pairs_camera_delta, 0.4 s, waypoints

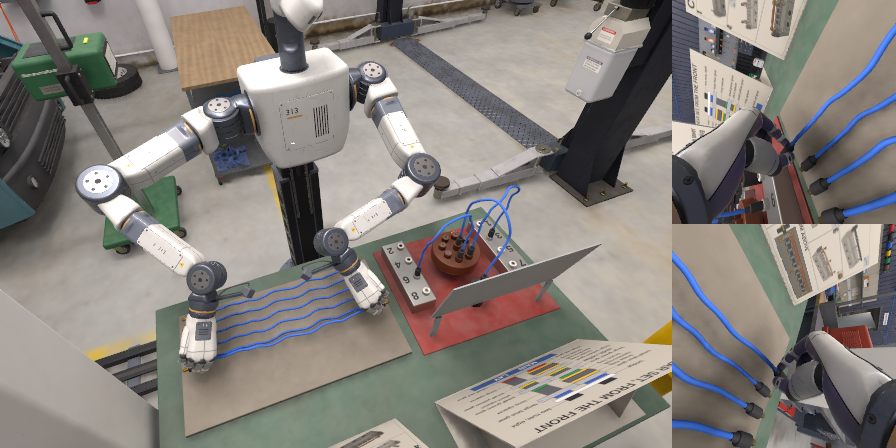R -331 335 863, -43 72 53, 32 68 -66, 2, tips 16 35 124, 18 59 126, 7 44 63, -10 41 57, -22 41 51. L 108 213 953, 51 46 73, -33 -68 66, 1, tips 15 -36 124, 15 -60 126, 7 -44 63, -10 -41 57, -22 -41 51. Base. Camera 902, -4 -68 -73

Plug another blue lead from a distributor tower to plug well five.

R: position x=+26 y=-93 z=-13 rotation rx=+2.3 ry=+4.7 rz=-4.1 grip=-2 thumb thumb_x=+2 thumb_y=+18 thumb_z=-6 index index_x=+1 index_y=-19 index_z=-7 middle middle_x=+0 middle_y=+0 middle_z=-1 ring ring_x=-1 ring_y=+1 ring_z=-1 little little_x=+0 little_y=+0 little_z=+0 | L: position x=+24 y=-92 z=-13 rotation rx=-2.0 ry=-4.2 rz=+4.1 grip=-1 thumb thumb_x=+3 thumb_y=-20 thumb_z=-7 index index_x=+4 index_y=+20 index_z=-8 middle middle_x=+0 middle_y=-1 middle_z=-1 ring ring_x=-1 ring_y=-2 ring_z=-1 little little_x=+0 little_y=+0 little_z=-1 | base forward=+0 left=+0 turn_left=+0.0
